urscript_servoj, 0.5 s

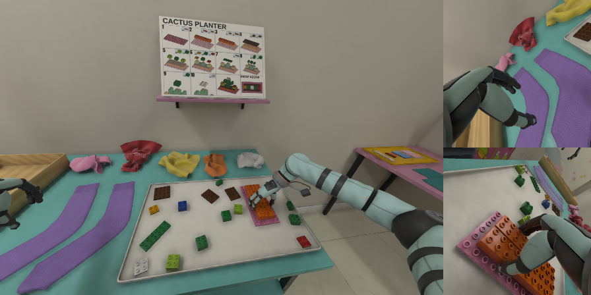R joints 58 72 -45 86 140 -85 -45, 529 -297 28, 0 0 -100, 5 100 0, 59, tips 13 6 104, 18 77 106, 3 78 106. L joints 137 98 -122 119 -120 64 -140, 522 336 186, 0 0 -100, -100 -8 0, 53, tips 13 -6 104, 18 -72 106, 3 -72 105. Torso joints 166. Base. Head -15 18. Camera 208 -24 504, 83 -24 -51, -25 -97 6
servoj([1.0120, 1.2519, -0.7871, 1.4923, 2.4382, -1.4816, -0.7839]) # right
rq_move(67) # right
set_thumb([0.013, 0.006, 0.104]) # right
set_index([0.018, 0.077, 0.106]) # right
set_middle([0.003, 0.078, 0.106]) # right
servoj([2.3939, 1.7120, -2.1316, 2.0823, -2.0923, 1.1094, -2.4471]) # left
rq_move(88) # left
set_thumb([0.013, -0.006, 0.104]) # left
set_index([0.018, -0.072, 0.106]) # left
set_middle([0.003, -0.072, 0.105]) # left
set_torso([0.166])
set_base([0.000, 0.000, 0.0000])
set_head([-0.2567, 0.3099])

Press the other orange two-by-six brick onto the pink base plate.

servoj([1.0309, 1.2642, -0.7849, 1.4993, 2.4563, -1.5008, -0.7627]) # right
rq_move(46) # right
set_thumb([0.013, 0.002, 0.104]) # right
set_index([0.018, 0.082, 0.105]) # right
set_middle([0.003, 0.082, 0.106]) # right
rq_move(87) # left
set_thumb([0.013, -0.007, 0.105]) # left
set_head([-0.2567, 0.3111])
